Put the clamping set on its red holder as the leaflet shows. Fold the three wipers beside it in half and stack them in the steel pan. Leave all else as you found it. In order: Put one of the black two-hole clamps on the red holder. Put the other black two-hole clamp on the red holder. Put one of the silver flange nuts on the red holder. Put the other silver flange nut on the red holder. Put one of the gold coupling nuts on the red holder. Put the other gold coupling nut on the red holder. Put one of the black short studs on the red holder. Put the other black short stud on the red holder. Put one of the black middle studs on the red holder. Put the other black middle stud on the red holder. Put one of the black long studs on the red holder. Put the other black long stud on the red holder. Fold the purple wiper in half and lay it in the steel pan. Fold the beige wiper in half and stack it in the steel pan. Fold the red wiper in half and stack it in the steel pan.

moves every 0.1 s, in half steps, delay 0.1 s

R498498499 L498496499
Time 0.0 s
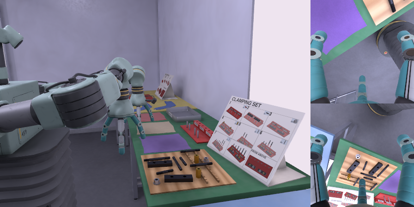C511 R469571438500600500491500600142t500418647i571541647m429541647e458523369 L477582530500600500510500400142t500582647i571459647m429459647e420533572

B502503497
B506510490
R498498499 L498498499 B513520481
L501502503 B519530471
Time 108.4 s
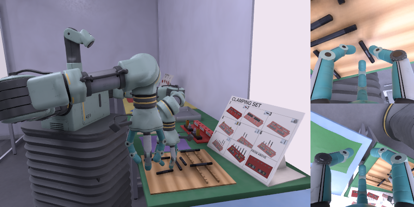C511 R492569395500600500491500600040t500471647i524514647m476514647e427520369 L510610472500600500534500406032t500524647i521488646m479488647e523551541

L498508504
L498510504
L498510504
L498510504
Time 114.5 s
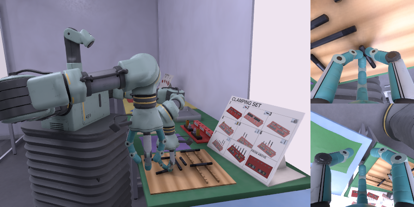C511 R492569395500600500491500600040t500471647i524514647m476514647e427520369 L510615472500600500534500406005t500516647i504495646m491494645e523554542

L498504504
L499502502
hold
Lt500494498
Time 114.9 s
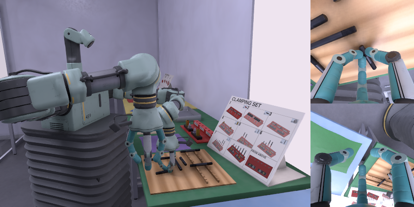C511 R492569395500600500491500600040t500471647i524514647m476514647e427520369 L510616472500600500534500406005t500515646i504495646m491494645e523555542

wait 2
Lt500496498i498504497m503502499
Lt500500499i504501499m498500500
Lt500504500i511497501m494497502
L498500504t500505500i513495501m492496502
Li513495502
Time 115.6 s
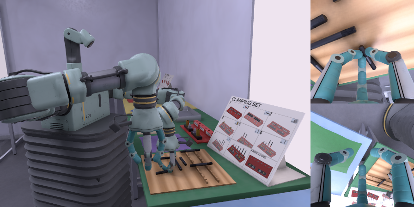C511 R492569395500600500491500600040t500471647i524514647m476514647e427520369 L510616472500600500534500406007t500516646i505495645m490494645e523555542

hold
Li503499500
hold
Li499500500
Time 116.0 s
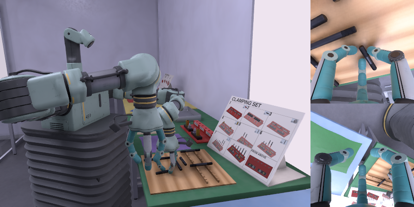C511 R492569395500600500491500600040t500471647i524514647m476514647e427520369 L510617472500600500534500406024t500520646i518490647m483490647e523555542

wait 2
L499490502
L499480502
L499468502
L499462502
L499466502
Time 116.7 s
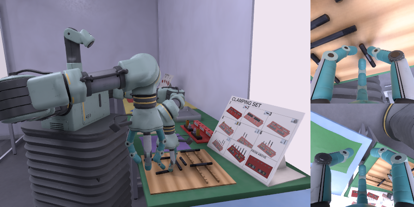C511 R492569395500600500491500600040t500471647i524514647m476514647e427520369 L510613472500600500534500406024t500520646i518490647m483490647e523553542

L498472504
L498482504
hold
hold
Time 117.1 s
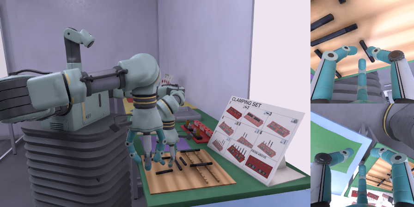C511 R492569395500600500491500600040t500471647i524514647m476514647e427520369 L510609472500600500534500406024t500520646i518490647m483490647e523550542

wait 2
Lt500509504i507496503m492496503
Lt500529507i525486506m475486506
Lt500545504i542476503m458476503
Lt500549497i546474497m455474497
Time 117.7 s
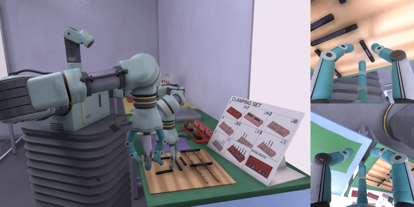C511 R492569395500600500491500600040t500471647i524514647m476514647e427520369 L510609472500600500534500406056t500538652i531482652m469482652e523550542

Lt500534494i533481494m467481494
Lt500521495
Lt500509497
hold
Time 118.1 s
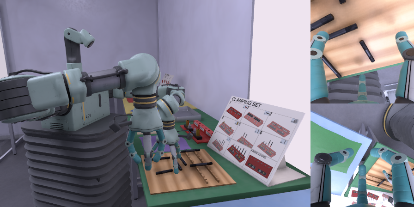C511 R492569395500600500491500600040t500471647i524514647m476514647e427520369 L510609472500600500534500406142t500581647i570460647m430460647e523550542

hold
Lt500494500i497502500m503502500
Lt500486501i490506500m510506500
hold
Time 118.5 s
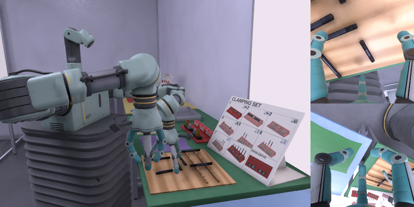C511 R492569395500600500491500600040t500471647i524514647m476514647e427520369 L510609472500600500534500406142t500580647i569460647m431460647e523550542

Lt500490499i491505499m509505499
Lt500494499i491505499m509505499
Lt500495500i490505500m509505500
Lt500495500i490506500m510506500
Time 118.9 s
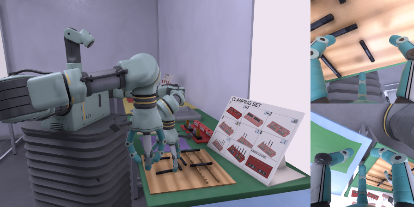C511 R492569395500600500491500600040t500471647i524514647m476514647e427520369 L510609472500600500534500406114t500566646i556468646m444468647e523550542

Lt500494500i489506500m511506500
Lt500493500i490506500m510506500
Lt500492500i490506500m510506500
Lt500492500i490506496m511506496
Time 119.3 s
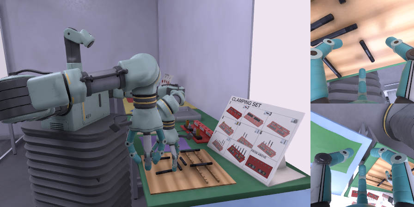C511 R492569395500600500491500600040t500471647i524514647m476514647e427520369 L510609472500600500534500406091t500559647i544475647m456475647e523550542

Lt500491500i490506492m510506493
Lt500491500i489506488m511506488
Lt500490498i489506489m510506489
Lt500488493i490506494m510505493
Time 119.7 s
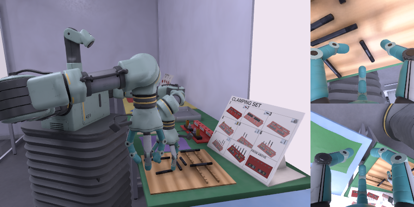C511 R492569395500600500491500600040t500471647i524514647m476514647e427520369 L510609472500600500534500406063t500548647i531482637m469482638e523550542

Lt500488489i491505497m509505497
Lt500488488i495503499m505503499
Lt500489492i495503499m505503499
Lt500492496m504502500
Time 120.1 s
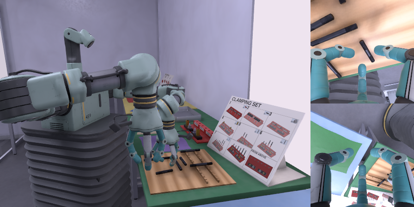C511 R492569395500600500491500600040t500471647i524514647m476514647e427520369 L510609472500600500534500406038t500532635i521488633m478487633e523550542

Lt500494499
Lt500495500
Lt500495500
Lm501501499
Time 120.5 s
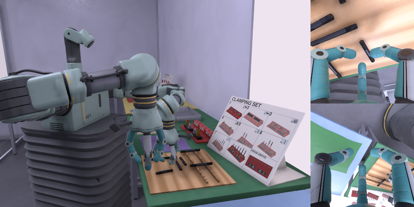C511 R492569395500600500491500600040t500471647i524514647m476514647e427520369 L510609472500600500534500406028t500524633i519489632m482489633e523550542

Lt500496498i496502498m504503497
Lt500500499i499501499m501501499
Lt500499501i500500501m499499501
Lt500500501
Lm498499501
hold
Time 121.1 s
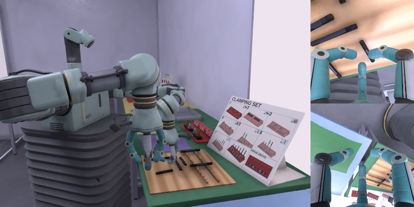C511 R492569395500600500491500600040t500471647i524514647m476514647e427520369 L510609472500600500534500406025t500521633i518490633m482490633e523550542

hold
L499498502
L499500502500502500500
L499504502
L496508503
L496510503
L496510503500502500500
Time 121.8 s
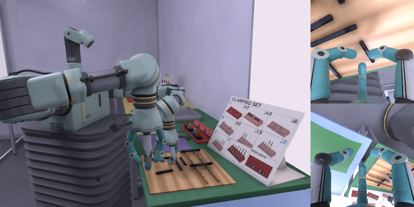C511 R492569395500600500491500600040t500471647i524514647m476514647e427520369 L510610472500600500533500406025t500521633i518490633m482490633e523550542

L497510501
L499510502
L499512502500502500500
L498512504
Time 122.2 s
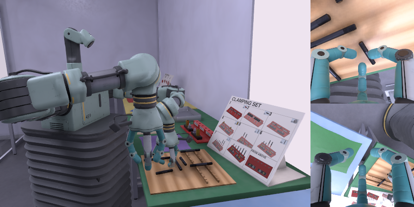C511 R492569395500600500491500600040t500471647i524514647m476514647e427520369 L510612472500600500532500405025t500521633i518490633m482490633e523551541

L496512503500502500500
L496510503500502500500
L497510501
L499510502
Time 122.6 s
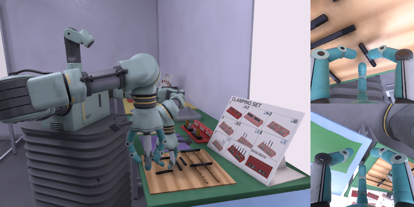C511 R492569395500600500491500600040t500471647i524514647m476514647e427520369 L510614472500600500531500405025t500521633i518490633m482490633e523553541

L499512502
L498512504
L498512504
L499510502
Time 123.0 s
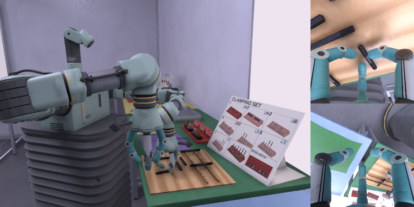C511 R492569395500600500491500600040t500471647i524514647m476514647e427520369 L510617472500600500531500405025t500521633i518490633m482490633e523554541

L499510502
L499510502
L499510502
L499510502
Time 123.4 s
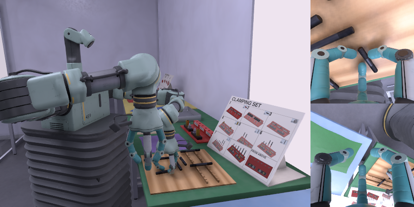C511 R492569395500600500491500600040t500471647i524514647m476514647e427520369 L510619472500600500531500405025t500521633i518490633m482490633e522556541

L498508504
L498506504
L499498502
hold
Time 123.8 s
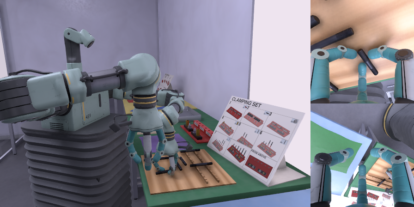C511 R492569395500600500491500600040t500471647i524514647m476514647e427520369 L510621472500600500531500405025t500521632i518490632m482490632e522557541

hold
L498498504
Li501500500
hold
Lt500497500i497501500m503501500
Lt500495500i496502500m504502500
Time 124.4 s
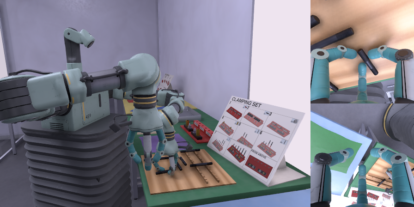C511 R492569395500600500491500600040t500471647i524514647m476514647e427520369 L510621472500600500531500405025t500521632i518490632m482490632e522557541

hold
L499500502t500496500i496503500m504502500
Lt500502500i496503500m504502500
Li496503500m499500500
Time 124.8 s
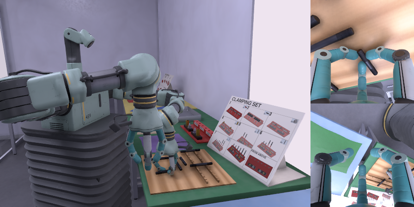C511 R492569395500600500491500600040t500471647i524514647m476514647e427520369 L510621472500600500531500405017t500516633i514491633m486491633e522557541

Li496503500m499500500
Lt500498499i499501499m501501499
Lt500495498i498501498m505503497
Lt500493497i496503496m508505495
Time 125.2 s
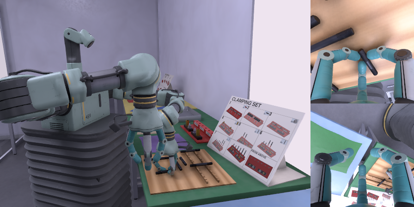C511 R492569395500600500491500600040t500471647i524514647m476514647e427520369 L510621472500600500531500405015t500518632i511493632m486492632e522557541

Lm506504496
Li496504497m504504498
Lt500495498
Li496504497m503504498
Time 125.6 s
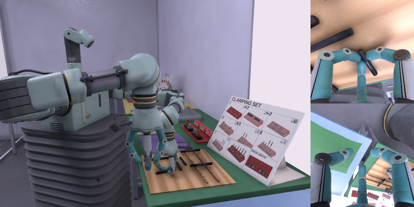C511 R492569395500600500491500600040t500471647i524514647m476514647e427520369 L510621472500600500531500405009t500516632i509493630m491493630e522557541

L498500504
hold
hold
L499496502t500494497i496504497m504504497
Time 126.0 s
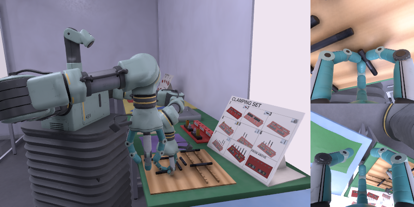C511 R492569395500600500491500600040t500471647i524514647m476514647e427520369 L510621472500600500531500405008t500516632i508493630m492493630e522557541

L498492504t500491495i493506494m507506494
L498488504
L499484502t500490495i492507494m508507494
L499482502t500490495
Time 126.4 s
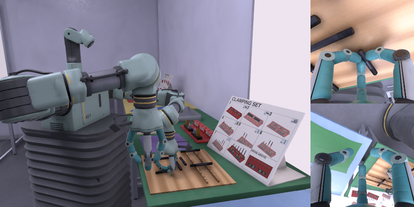C511 R492569395500600500491500600040t500471647i524514647m476514647e427520369 L510620472500600500531500405008t500516632i507493630m493493630e522556541

L499482502
L497484501
L499488502
L499492502
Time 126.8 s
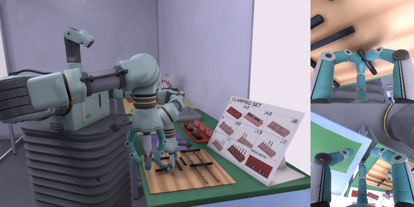C511 R492569395500600500491500600040t500471647i524514647m476514647e427520369 L510618472500600500531500405006t500515632i507493631m494493630e522555541

L499494502
hold
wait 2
L500482504
L501466507
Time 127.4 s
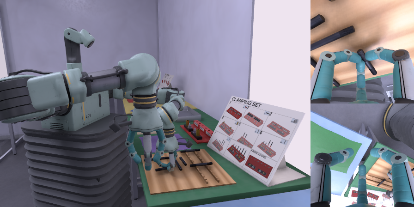C511 R492569395500600500491500600040t500471647i524514647m476514647e427520369 L510617472500600500531500405006t500515632i507493631m494493630e523554541

L502442513
L503430520
L508424536
L509432557499502502500
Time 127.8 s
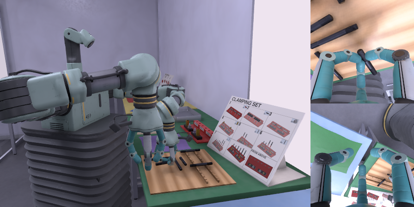C511 R492569395500600500491500600040t500471647i524514647m476514647e427520369 L510609474500600500531500405006t500515632i507493631m494493630e523549543

L514446577
L514462589
L517472597
L516474599
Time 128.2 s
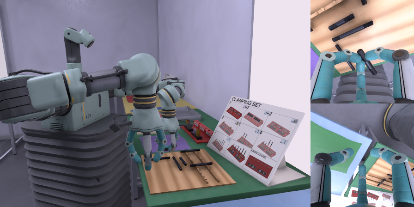C511 R492569395500600500491500600040t500471647i524514647m476514647e427520369 L512600485500600500530500405006t500515632i507493631m494493630e525542554

L516476599
L517476597500502500500
L517476597
L517476597
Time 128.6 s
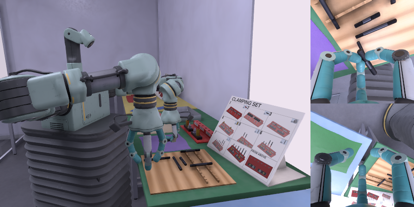C511 R492569395500600500491500600040t500471647i524514647m476514647e427520369 L515596501500600499530500404006t500515632i507493631m494492630e523539571

L516476599
L515476596
L517476597
L515476596502502501500
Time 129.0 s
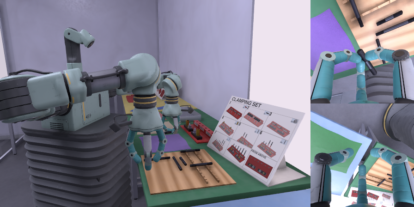C511 R492569395500600500491500600040t500471647i524514647m476514647e427520369 L518592518500600499529499404006t500515632i507493631m494492630e518536588

L517476597
L515476596
L515476596
L515476596
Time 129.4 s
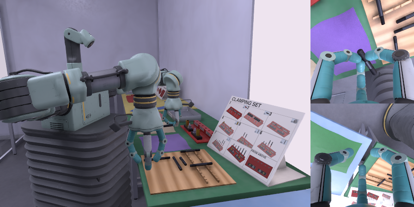C511 R492569395500600500491500600040t500471647i524514647m476514647e427520369 L521589534499600500528500404006t500515632i507493631m494492630e510533604

L515476596501502498500
L517476597
L517476597
L517474597500500500500
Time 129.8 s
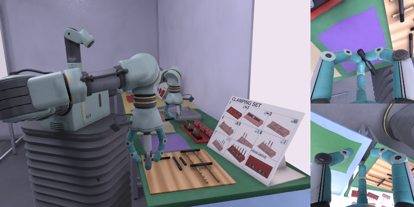C511 R492569395500600500491500600040t500471647i524514647m476514647e427520369 L524585549500600500528500404006t500515632i507493631m494492630e500532617

L515476596
L516476594
L516476594
L514476593
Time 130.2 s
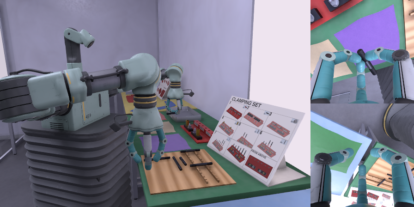C511 R492569395500600500491500600040t500471647i524514647m476514647e427520369 L527582565500600499527499404006t500515632i507493631m494492630e490533626

L513478586500502500500
L511480574
L509484557
L505486539
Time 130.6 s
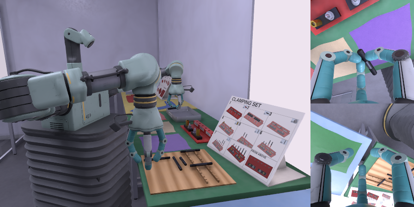C511 R492569396500600500491500600040t500471647i524514647m476514647e427520369 L530578581500600499527499404006t500515632i507493631m494492630e482534632

L502492522503500499500
L500494509
hold
hold
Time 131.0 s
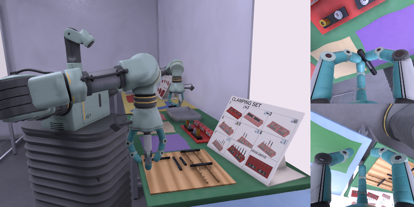C511 R492569396500600500491500600040t500471647i524514647m476514647e427520369 L531577588500600499526499404006t500515632i507493631m494492630e480534633

hold
hold
hold
L496496495
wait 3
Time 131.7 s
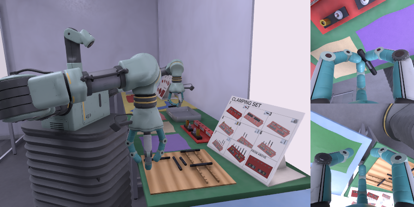C511 R492569396500600500491500600040t500471647i524514647m476514647e427520369 L531577587500600500527500404006t500515632i507493631m494492630e480534633

hold
L500502496498506499500
L502508492495512497500
L507514488490518497500
L508520484487524495500
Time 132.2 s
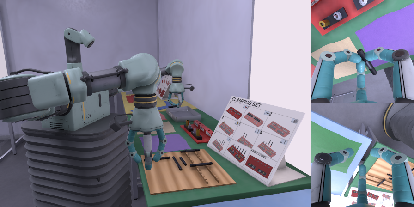C511 R492569396500600500491500600040t500471647i524514647m476514647e427520369 L531577587500600499524499403006t500515632i507493631m494492630e480534633

L511524479484528492500
L511526474481530490500
L512524473479530489500
L511524470477530488500
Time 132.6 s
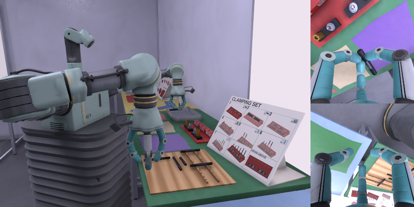C511 R492569396500600500491500600040t500471647i524514647m476514647e427520369 L533581584502600492511491401006t500515632i507493631m494492630e479536634

L512522468476528485500
L513522466476528485500
L514518464474526484500
L514516464475524483500
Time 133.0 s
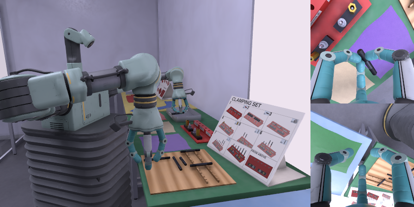C511 R492569396500600500491500600040t500471647i524514647m476514647e427520369 L536586578508597476490477403006t500515632i507493631m494492630e476538635

L514512464474522482500
L514510464473520479500
L516506465471516478500
L518502466472514476500
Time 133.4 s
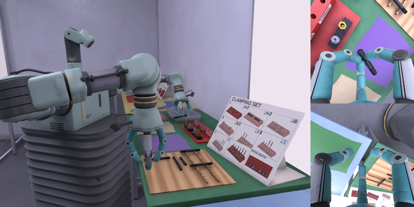C511 R492569396500600500491500600040t500471647i524514647m476514647e427520369 L539589571513591460474464410006t500515632i507493631m494492630e475539636

L519498469471512473500
L521496473472508472500
L526494477472504472500
L528490481475502471500
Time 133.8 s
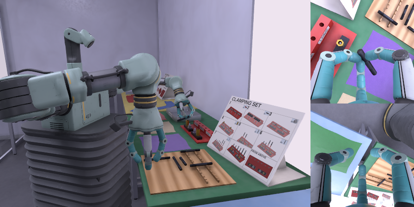C511 R492569396500600500491500600040t500471647i524514647m476514647e427520369 L543589565522580445461455420006t500515632i507493631m494492630e472540638

L532488487475498471500
L532484494476494469500
L535484502478490468500
L537482511481488467500
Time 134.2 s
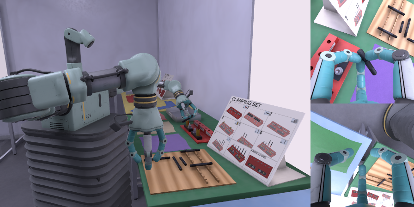C511 R492569396500600500491500600040t500471647i524514647m476514647e427520369 L548588562533568435454451426006t500515632i507493631m494492630e469541639

L538482518484484467500
L539482525487480468500
L539482534489478469500
L538482540493476469500
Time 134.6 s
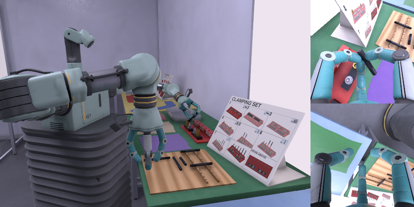C511 R492569396500600500491500600040t500471647i524514647m476514647e427520369 L555585564550553431450452428006t500515632i507493631m494492630e466541640

L537486551495474470500
L533486553499474472500
L526490545500478479500
L516492533500484487500
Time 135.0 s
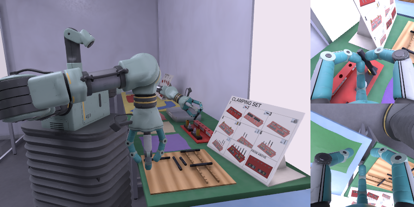C511 R492569396500600500491500600040t500471647i524514647m476514647e427520369 L564582573569538439454459422006t500515632i506493631m494492630e463541641

L511496526500488491500
Re502500501 L508494523502490492500e503484499
Re505500503 L506494519502492492500e505476498
Re504498502 L504494518502492492500e509472496
